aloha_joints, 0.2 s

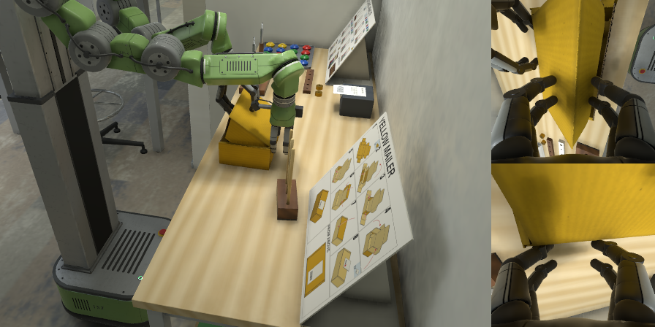R joints -8 34 36 23 48 -111 -45, 650 -68 918, 0 20 -98, 1 98 20, 56, tips 19 -36 147, 18 36 147, -18 37 147, -18 -36 147. L joints -29 -15 70 62 34 -123 69, 516 0 980, 33 0 -94, -94 1 -33, 51, tips 19 34 146, 18 -33 146, -18 -33 146, -18 34 146. Torso joints 758. Base. Camera 738 -1127 1583, -15 80 -58, 98 19 2
[-0.511, -0.269, 1.220, 1.084, 0.587, -2.154, 1.197, 0.41, 0.019, 0.034, 0.146, 0.018, -0.033, 0.146, -0.018, -0.033, 0.146, -0.018, 0.034, 0.146, -0.138, 0.598, 0.632, 0.400, 0.835, -1.945, -0.781, 0.44, 0.019, -0.036, 0.147, 0.018, 0.036, 0.147, -0.018, 0.037, 0.147, -0.018, -0.036, 0.147, 0.758, 0.000, 0.000, 0.000]

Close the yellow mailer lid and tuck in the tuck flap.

[-0.529, -0.324, 1.172, 1.166, 0.497, -2.049, 1.154, 0.29, 0.019, 0.031, 0.146, 0.018, -0.029, 0.146, -0.018, -0.029, 0.146, -0.018, 0.029, 0.146, -0.138, 0.598, 0.633, 0.400, 0.836, -1.946, -0.781, 0.45, 0.019, -0.036, 0.147, 0.018, 0.036, 0.147, -0.018, 0.036, 0.147, -0.018, -0.036, 0.147, 0.758, 0.000, 0.000, 0.000]
